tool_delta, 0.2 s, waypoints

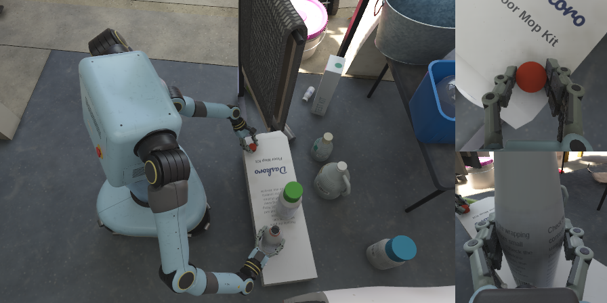R 138 1399 272, 57 14 81, 81 1 -58, 73. L 73 1572 736, 44 79 -43, -69 -1 -72, 38. Camera 1773, -3 91 41, 100 3 0

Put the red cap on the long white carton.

R488509499496500500491 L499500504500500500491
